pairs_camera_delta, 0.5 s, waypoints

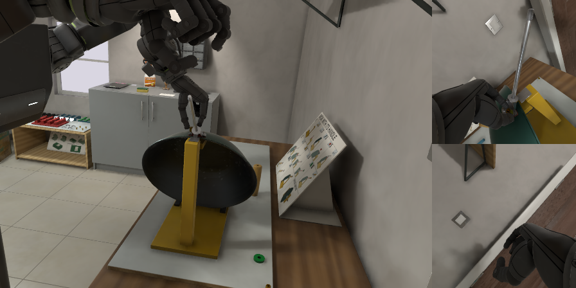R -8 -90 345, 57 80 18, 81 -50 -30, 10, tips 14 23 90, 14 56 92, 5 36 62, -9 34 55, -18 33 50. L -57 -45 775, -8 94 33, -99 -12 11, 4, tips 13 -27 105, 13 -51 106, 6 -37 57, -8 -35 51, -18 -33 46. Base. Camera 538, 8 -94 -33

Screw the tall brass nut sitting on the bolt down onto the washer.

R: position x=+0 y=+1 z=-2 thumb thumb_x=+0 thumb_y=+0 thumb_z=+0 index index_x=+0 index_y=+0 index_z=+0 middle middle_x=+0 middle_y=+0 middle_z=-1 ring ring_x=+0 ring_y=+0 ring_z=+0 little little_x=+0 little_y=+0 little_z=-1 | L: position x=-1 y=+0 z=-2 rotation rx=+4.4 ry=-49.2 rz=-17.2 grip=+2 thumb thumb_x=+0 thumb_y=+1 thumb_z=-1 index index_x=-1 index_y=-1 index_z=-1 middle middle_x=+0 middle_y=+0 middle_z=+2 ring ring_x=+0 ring_y=+0 ring_z=+2 little little_x=+0 little_y=+0 little_z=+2 | base forward=+0 left=+0 turn_left=+0.0
